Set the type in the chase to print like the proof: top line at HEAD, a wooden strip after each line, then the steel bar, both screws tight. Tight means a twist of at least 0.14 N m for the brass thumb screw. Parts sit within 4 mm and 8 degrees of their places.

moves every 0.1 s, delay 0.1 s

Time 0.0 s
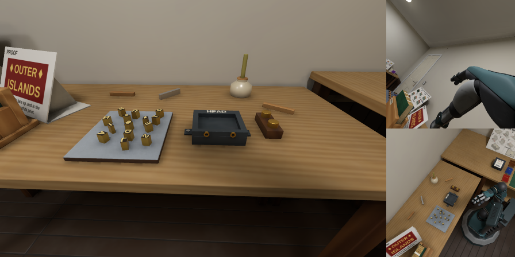C532 R487461281427554541459416536096t515488623i521606624m504606625e564541236 E515532

hold
E510504
E534514
E567528
E598541
E619550
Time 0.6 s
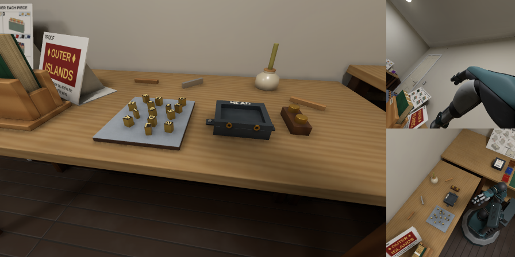C537 R497460283435554553466416543096t515488623i521606624m504606625e565540226 E525536

E626552
E616548
E590537
E555523
hold
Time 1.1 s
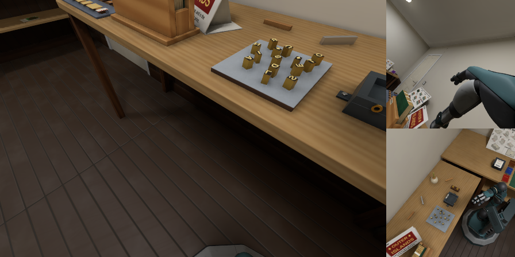C551 R530454277479554581497416555096t515488623i521606624m504606625e551534191 E561551

hold
hold
hold
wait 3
B500500497
B499500490
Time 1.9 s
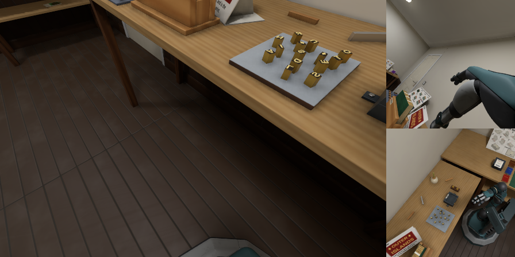C552 R531454277481554582499416555096t515488623i521606624m504606625e550534189 E563552

B499500483
B498500476
B498500470
B497500463
R501500500 B497500457
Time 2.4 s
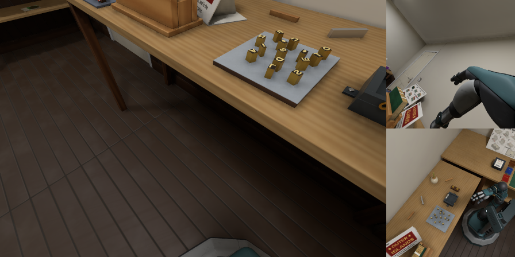C552 R531454277481554582499416555096t515488623i521606624m504606625e549534189 E563552

B497500451
B496500446
B495500441
B495500436
R501500500 B495500432
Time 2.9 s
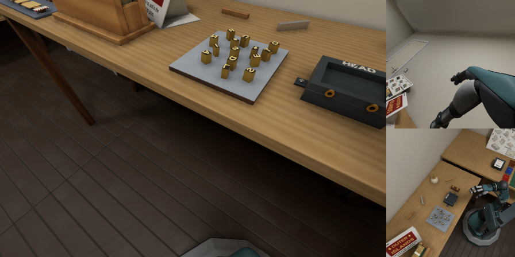C552 R531454277481554582499416555096t515488623i521606624m504606625e550534190 E563552

B495500429
B495500425
R501500500500500500500 B495500422
B494501420
B494501419
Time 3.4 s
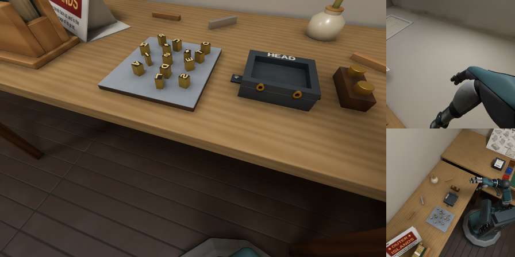C552 R532454277482554582500416555096t515488623i521606624m504606625e549534189 E563552

B494501418
B494501417
B494501416
B494501417
B494500419
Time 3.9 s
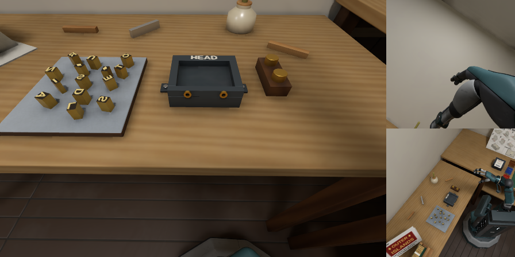C552 R532454277482554582499416555096t515488623i521606624m504606625e550534190 E563552

B494500421
B494500423
B494500425
B495500429
B496500433
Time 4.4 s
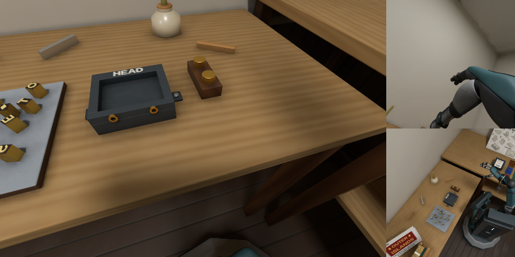C552 R532454277482554582499416555096t515488623i521606624m504606625e550534190 E563552

B496500438
B495500442
B496500447
B497500453
R500500501 B497500460
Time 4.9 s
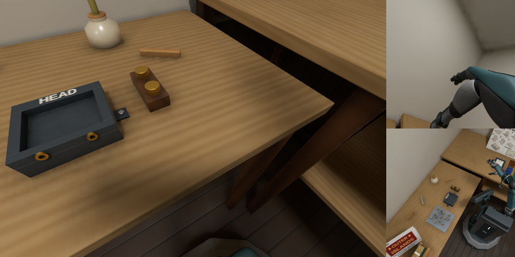C552 R532454277482554582499416555096t515488623i521606624m504606625e550534190 E563552

B497500465
B498500471
B498500478
B499500485
R499500499 B499500492
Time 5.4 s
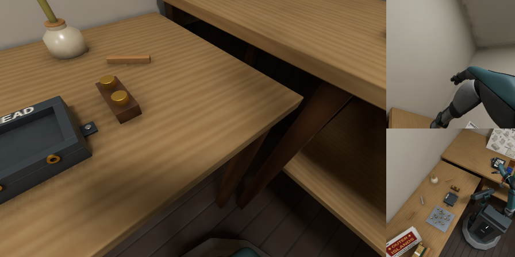C552 R531454277482554582499416555096t515488623i521606624m504606625e550534189 E563552

B498500500
B492500509
B483500519
B473499528
R499499500500500500500 B464499538
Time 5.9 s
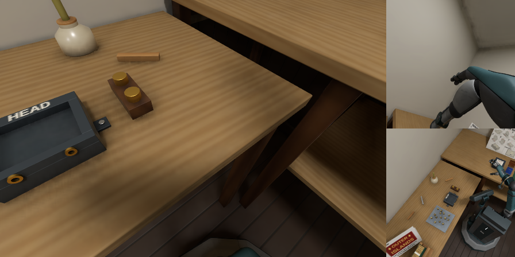C552 R531454277481554582499416555096t515488623i521606624m504606625e551534190 E563552

B456498545
B449498553
B443497558
B438497564
B435496567
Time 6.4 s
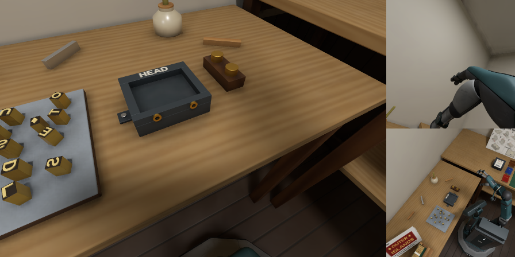C552 R531454277481554582499416555096t515488623i521606624m504606625e552534191 E563552

B433496570
B432496570
B434496568
B436496566
B440496563
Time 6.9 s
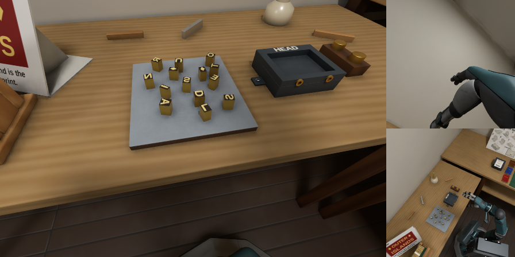C552 R531454277481554582499416555096t515488623i521606624m504606625e552534191 E563552

B445497557
B451497549
B458498542
B467498533
B476499524
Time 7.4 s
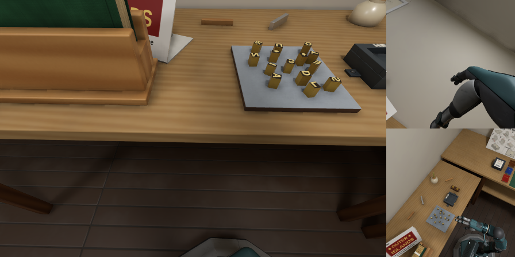C552 R531454277481554582499416555096t515488623i521606624m504606625e551534190 E563552

B485499514
R501500500 B495499507
B503499510
B510499524
B515500541
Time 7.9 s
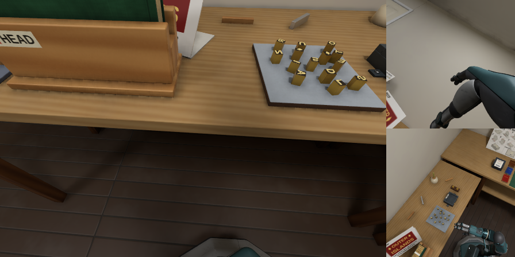C552 R531454277481554582499416555096t515488623i521606624m504606625e550534190 E563552

B520500556
R499500500 B523501565
B526501572
B527501575
B527501575
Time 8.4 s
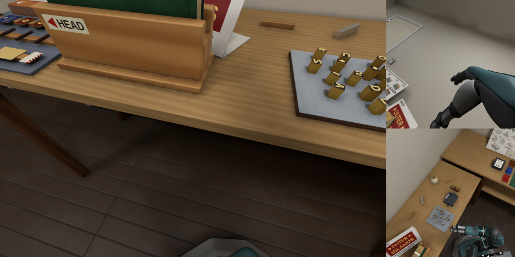C552 R531454277481554582499416555096t515488623i521606624m504606625e548534189 E563552

B525501571
B522501564
B518501552
B513501537
B507500520
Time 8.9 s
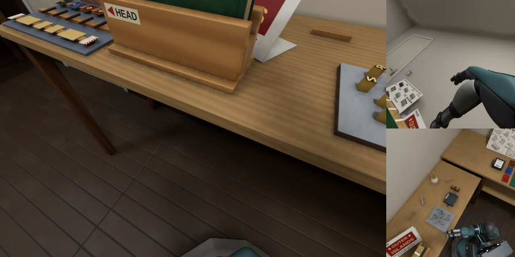C552 R531454277481554582499416555096t515488623i521606624m504606625e549534189 E563552

hold
R500500499
R501500500
hold
hold
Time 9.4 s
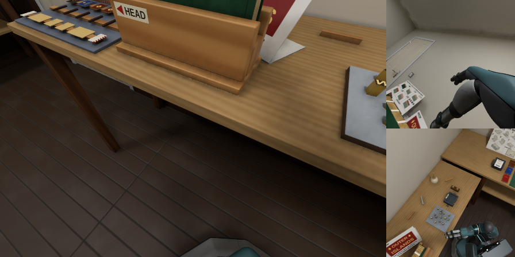C552 R531454277481554582499416555096t515488623i521606624m504606625e549534189 E563552

hold
hold
hold
Ri499500500m500493500
Ri497500500m500467494
Ri495500500m501445473
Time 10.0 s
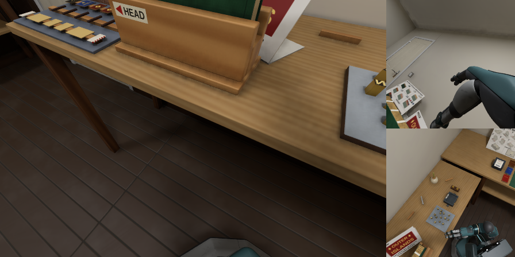C552 R531454277481554582499416555096t515488623i521606624m504601625e549534190 E563552

Rm502451457
Ri497500500m502474462
hold
Rm500497492
Rm500500494
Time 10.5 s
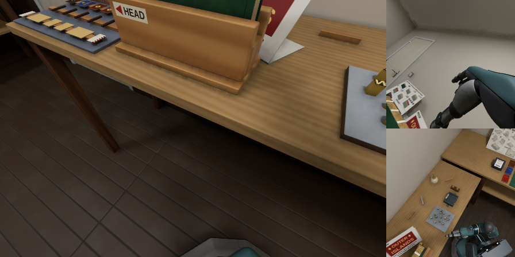C552 R531454277481554582499416555072t515488623i515605624m506544579e549534190 E563552

R501501501t500505501i500491501m500500496
R507506507498503500500t500512501i500484501
R515512514495507499500t500514501i500485501
R526519521491511498500t500513500i500487500
R536525526489514498500t500512500i500487500
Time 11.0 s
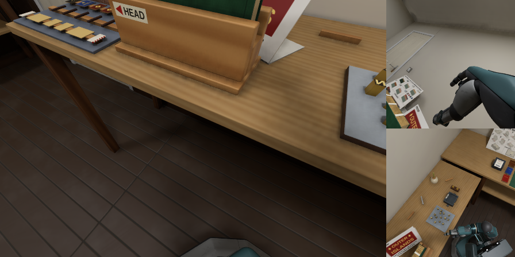C552 R538459282490560579504421561047t515503624i515587625m506543575e548533191 E563552

R543529526488516499500t500512500i500488500
R547530522487516500500t500512500i500488500
R550530517487516500500t500511500i500488500
R553530513487516501500t500509500i500495500
R554530508487516502500t500509500i500495500
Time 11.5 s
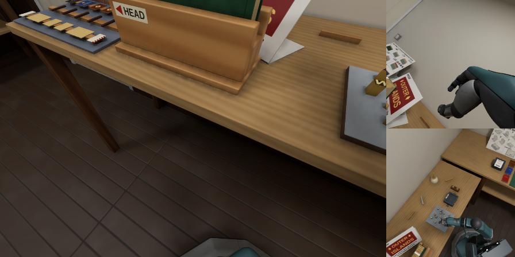C552 R560474292509576565521435573023t515519624i515569625m506543574e545533196 E563552

R555530504488516502500t500502499i500495499
R555529498488516503500t501513497i502482495m500500498
R555530493488516503500t500503499i500497499m500501500
R555530489488515504500t501514497i502490497m500500498
R554529484489515505500t499498502i498509503m500500501
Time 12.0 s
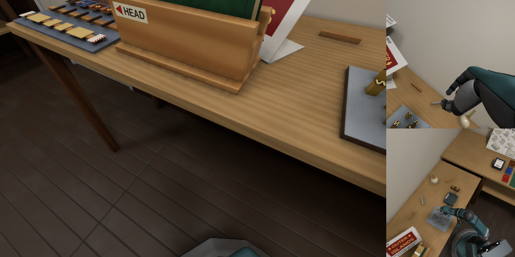C552 R589491292519589542546454576007t516530623i516559623m506544574e545532202 E563552

R554529480489515505500t500503500i500499500m500500499
R552528475489515506500t499494502i498509502m500500501
R550528472490515507500m500500501
R549528468490515507500
R546528463491515508500
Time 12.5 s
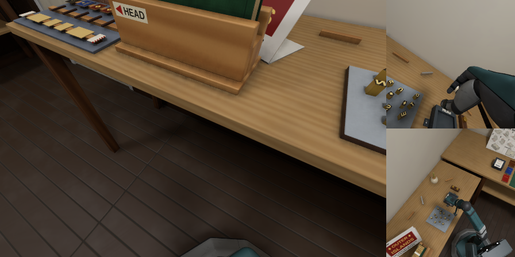C552 R618509279515597517572478565011t515528624i515565625m506544574e549532209 E563552

R543528460491515508500t500499500
R539526458492514508500
R535524458493513508500
R526518465494510507500
R517512475496507505500
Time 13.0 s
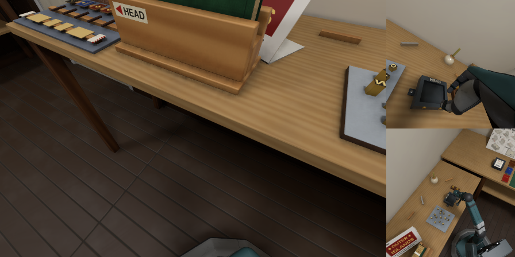C552 R634521261503600503587496548012t515528624i515566625m506544574e553532210 E563552

R509506485
hold
R501500497
hold
R501500499
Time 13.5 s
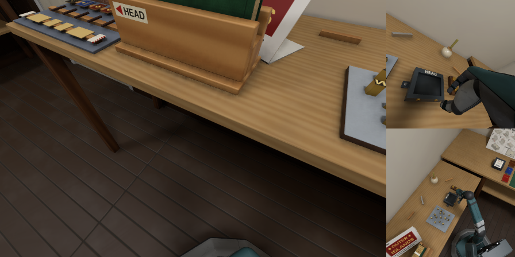C552 R638524256500600500590500545012t515528624i515566625m506544574e555533210 E563552

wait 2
Re496496498
Re494493497
Re492490496
Re489486494
Re487483494
Re487483494
Re487483494
Re487483494
Re487483494
Re487483494
Re487483494
Re487483494
Re487483494
Re487483494
Re487483494
Re487483494
R500501500e492490496
Re487483494
Re491489496
Re496494498
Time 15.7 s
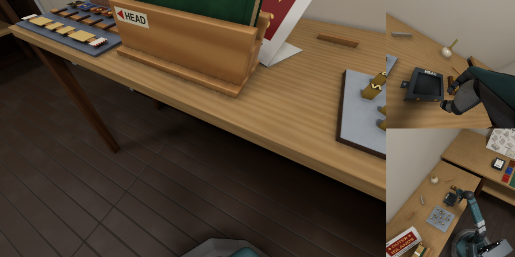C552 R638526255500600500590500545012t515528624i515566625m506544574e553533209 E563552

Re496494498
R500500500
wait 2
R500498500
R500495500e500495500
R500491500e499490500
R500487500e499486500
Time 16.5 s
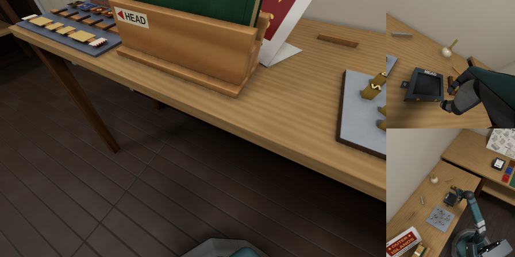C552 R638526256500600500590500545012t515528624i515566625m506544574e553532209 E563552

R500484500e500483500
R500480500e501481500
R500476500e503480501
R500475500e504480502
R500478500e502480501
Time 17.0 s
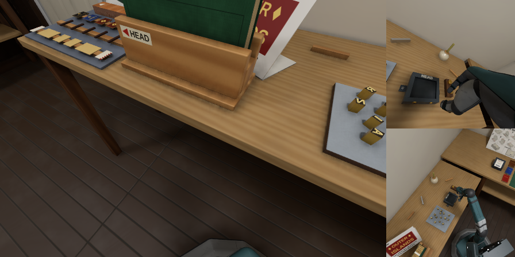C552 R638525256500600500589500545012t515528624i515566625m506544574e554531210 E563552

R501479500e501480500
R500480499e500479500
R500480499e500480500
R500480500e500480500
R501480500e500480500
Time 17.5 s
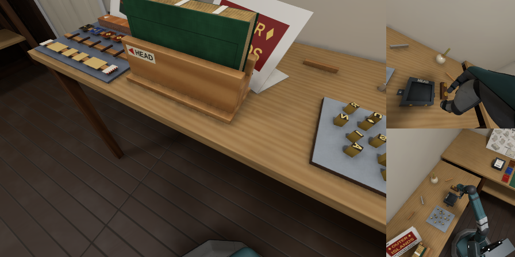C552 R638524255500600500590500545012t515528624i515566625m506544574e555533210 E563552

R500481500e499479500
R500480500e500480500
R500480500e500480500
R500481500e499480500
R500481500e499480499
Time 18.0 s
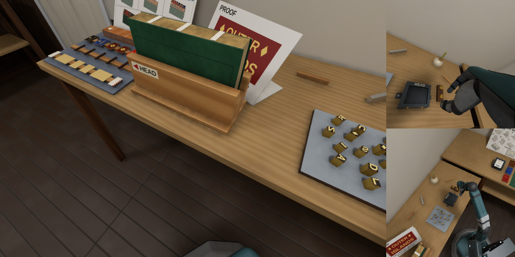C552 R638525256500600500590500545012t515528624i515566625m506544574e555533210 E563552

R500479500e501480500
R500479500e500480500
R500481500e499480499
R500480500e500480500
R500480500e500480500
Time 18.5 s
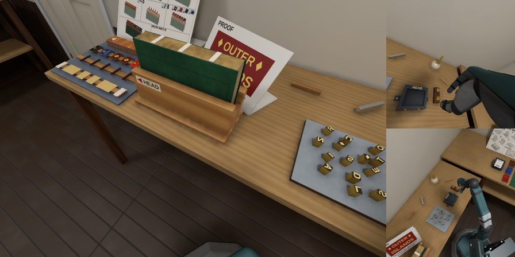C552 R638525256500600500590500545012t515528624i515566625m506544574e555533210 E563552

R500480500e500480500
R500479499e500480500
R500480500e500480500
R500481500e500480500
R500481500e500480500
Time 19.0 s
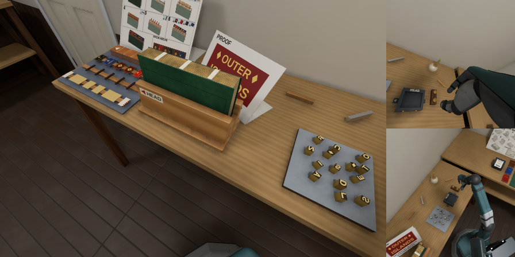C552 R638524256500600500590500545012t515528624i515566625m506544574e555533210 E563552

R500480500e500480500
R500480500e499480500
R500481500e499480500
R500481500e500480500
R500481500e500480500
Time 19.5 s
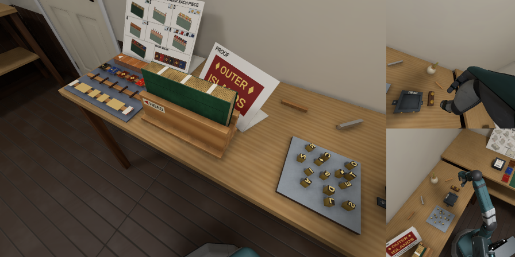C552 R638525256500600500589500545012t515528624i515566625m506544574e555533210 E563552

R500483500e498480499
R500486499e495480497
R500490499e496485498
R500495500e499493499
hold
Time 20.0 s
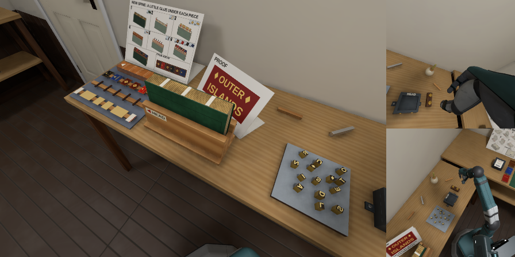C552 R638527255500600500590500545012t515528624i515566625m506544574e553532209 E563552

hold
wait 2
E494500
E475502
E445505
E412508
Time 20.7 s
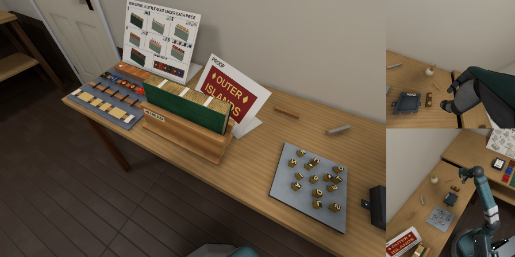C553 R636526263500600500587500550012t515528624i515566625m506544574e554532212 E560552

E383511
E364513
E357513
E362513
E379511
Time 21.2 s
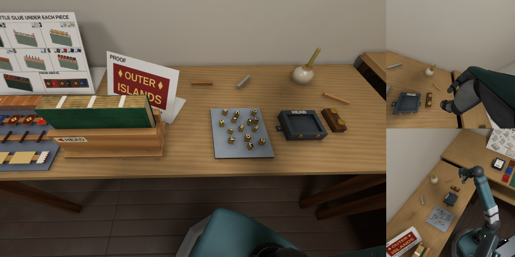C556 R595525334500600500545500589012t515528624i515566625m506544574e556531246 E526555

E407509
E442505
hold
hold
hold
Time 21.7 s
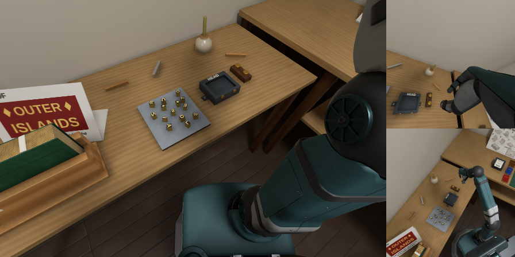C558 R538524367500600500499500600012t515528624i515566625m506544574e543531270 E499558

hold
hold
hold
R494504500500498500500
R486512500500496500500
R478527500500494500500
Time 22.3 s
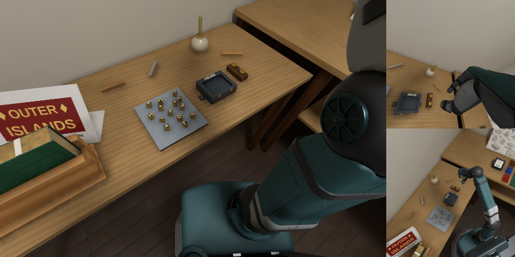C558 R533527367500600500494500600012t515528624i515566625m506544574e542530269 E498558

R472542500500493500500
R469548499500492500500
R467549497500491500500
R467549496500491500500
R467549495500492501500
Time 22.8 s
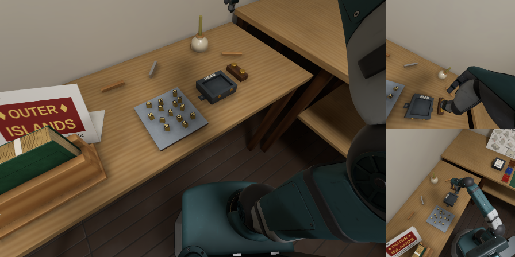C558 R519550366501600500480500598012t515528624i515566625m506544574e543530259 E498558

R467549494500492501500
R466549493500491501500
R466549492500491501500
R467549491500492501500
R467549490500492501500
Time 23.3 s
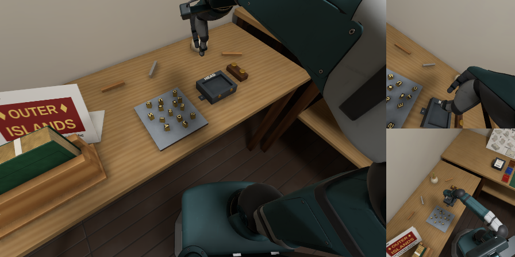C558 R501579363500600500464500593012t515528624i515566625m506544574e546531254 E498558

R467550489500491500500
R468549487500491500500
R470547487500492501500
R478539490500495501500
R486528494500497501500
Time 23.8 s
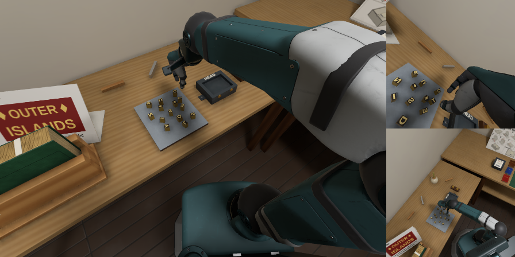C558 R487603357501600500451501587012t515528624i515566625m506544574e546530258 E498558

R493515496
hold
hold
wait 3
R500500501
Re499496502
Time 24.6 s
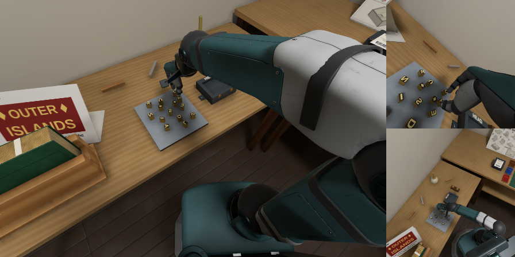C558 R485608356500600500450500587012t515528624i515566625m506544574e545530260 E498558

R500501500
Re499494502
Re499493502
Re499491503
Re498491503
